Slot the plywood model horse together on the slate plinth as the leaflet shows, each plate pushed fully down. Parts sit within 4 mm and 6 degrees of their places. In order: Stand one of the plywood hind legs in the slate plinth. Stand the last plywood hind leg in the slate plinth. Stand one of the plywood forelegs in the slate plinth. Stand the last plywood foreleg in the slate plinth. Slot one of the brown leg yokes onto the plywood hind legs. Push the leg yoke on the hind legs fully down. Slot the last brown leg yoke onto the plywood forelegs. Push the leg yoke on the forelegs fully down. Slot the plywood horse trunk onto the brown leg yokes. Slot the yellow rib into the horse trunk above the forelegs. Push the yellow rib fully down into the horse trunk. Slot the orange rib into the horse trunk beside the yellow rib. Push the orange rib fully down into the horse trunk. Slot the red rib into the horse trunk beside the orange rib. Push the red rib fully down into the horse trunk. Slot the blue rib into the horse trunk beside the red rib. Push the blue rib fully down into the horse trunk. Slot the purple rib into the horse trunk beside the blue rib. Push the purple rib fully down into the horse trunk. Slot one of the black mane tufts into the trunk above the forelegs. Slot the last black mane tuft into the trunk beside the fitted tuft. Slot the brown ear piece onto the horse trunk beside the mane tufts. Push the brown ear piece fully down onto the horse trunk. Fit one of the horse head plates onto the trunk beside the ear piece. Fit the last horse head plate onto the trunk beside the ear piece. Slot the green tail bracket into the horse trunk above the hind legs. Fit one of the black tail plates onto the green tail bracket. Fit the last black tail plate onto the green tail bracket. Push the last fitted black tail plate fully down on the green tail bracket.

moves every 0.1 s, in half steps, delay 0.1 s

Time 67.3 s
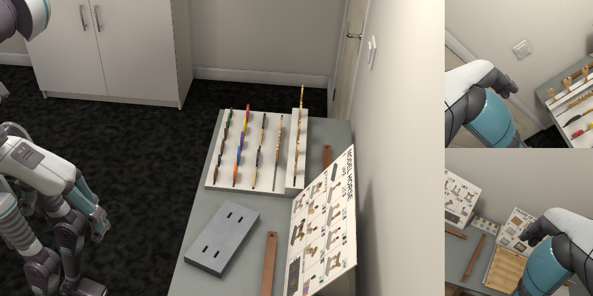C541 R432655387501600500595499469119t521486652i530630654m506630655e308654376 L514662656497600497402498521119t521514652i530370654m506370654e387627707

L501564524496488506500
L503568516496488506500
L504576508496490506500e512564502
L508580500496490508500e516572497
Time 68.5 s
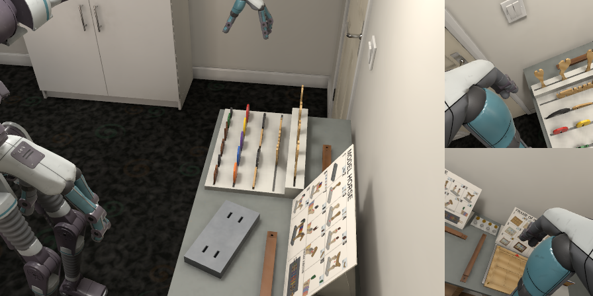C541 R432655387501600500595499469119t521486652i530630654m506630655e308654376 L521706645485598488401485504119t521514652i530370654m506370654e400669702

L530548399e562552450
L530538391504502500500e564544446
L532526385504502498500e566536440
L532516379504504496500e566530436
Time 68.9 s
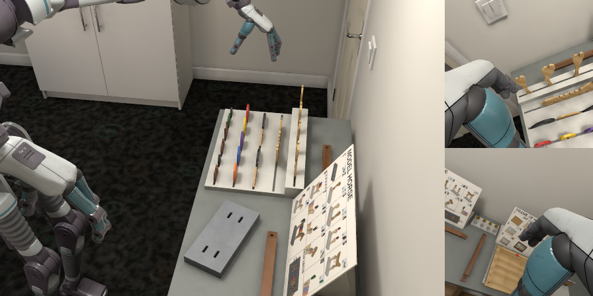C541 R432655387500600500595500469119t521486652i530630654m506630655e308655376 L527715624483598490401484504119t521514652i530370654m506370654e413680692

L529512375504504496500e568526431
L529506371504504494500e567520429
L531498369504506492500e565512428
L529490371504506492500e563504426
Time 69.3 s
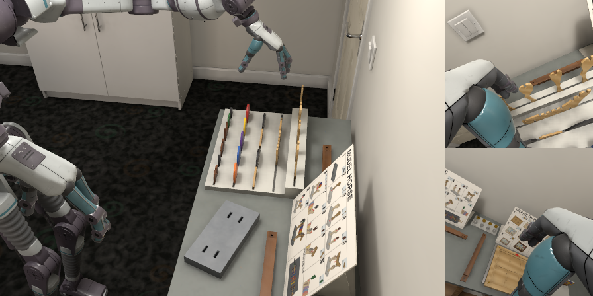C541 R432655387500600500595500469119t521486652i530630654m506630655e308655376 L534717598486599493401487506119t521514652i530370654m506370654e427685678

L523484375502506490500e559500428
L520480379502506490500e553496430
L516478385502506490500e550492432
L514474393504506490500e544488436
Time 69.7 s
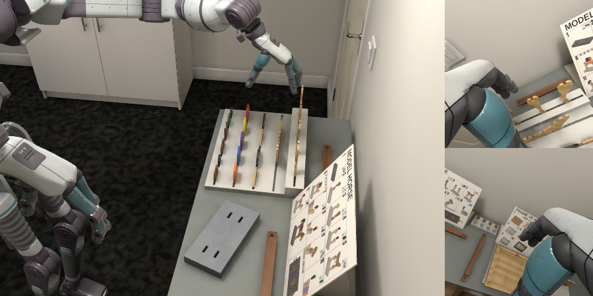C541 R432655387500600500595500469119t521486652i530630654m506630655e308655376 L539714573492600495401492510119t521514652i530370654m506370654e439686662

L508476404504506490500e538488443
L507476414502506490500e534486449
L505474424502504490500e528484455
L504480436502504492500e525486459
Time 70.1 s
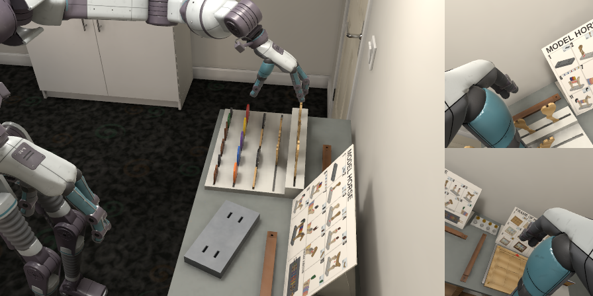C541 R432655387500600500595500469119t521486652i530630654m506630655e308654376 L541709554498600498401499514119t521514652i530370654m506370654e448683650

L502480446502502494500e519488465
L501486460502502494500e513490474
L501488470e509492482
L499494482500502498500
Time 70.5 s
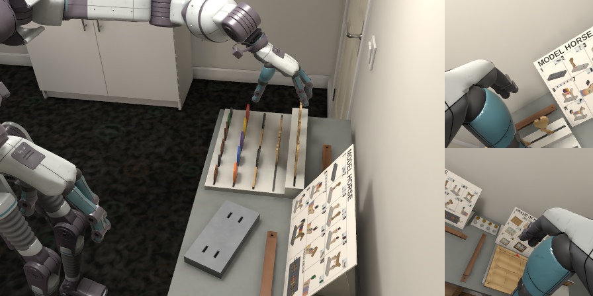C541 R432655387501600500595499469119t521486652i530630654m506630655e308654376 L542705544503600499401503516119t521514652i530370654m506370654e452680642

hold
hold
hold
hold
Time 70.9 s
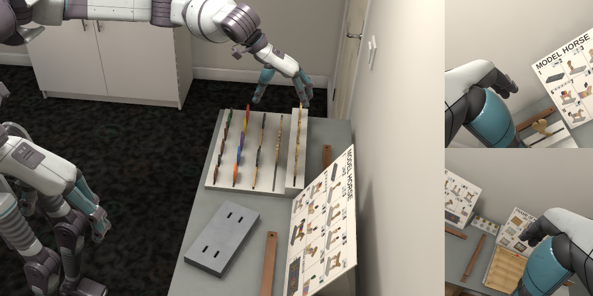C541 R432655387501600500595499469119t521486652i530630654m506630655e308654376 L542705542503600499401503516119t521514652i530370654m506370654e453679641

hold
hold
Li501500500m501500500
Li503500500m502500500
Li503500500m503500500
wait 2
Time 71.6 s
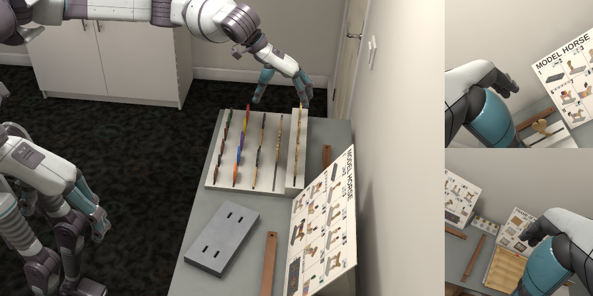C541 R432655387501600500595499469119t521486652i530630654m506630655e308654376 L542705542503600499401503516119t521514652i533371654m508370654e453679641

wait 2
L516496497t500499500i501504501m500501500
L534500495t500496501i501507501m500505500
L554538490t500493501i500510501m500508500
L564586488t500491501i500510500m500510500
